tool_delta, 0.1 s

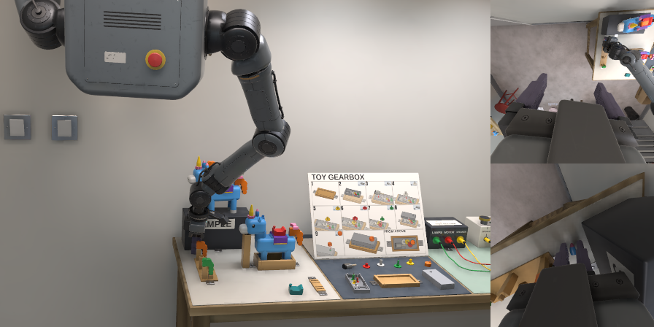R -119 816 1990, -5 98 21, 2 -21 98, 18. L -356 247 1919, 0 100 0, 100 0 -3, 94. Base. Camera 838, 1 25 97, 100 -6 0

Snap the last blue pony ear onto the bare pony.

R500499506 L500500500 B500500500
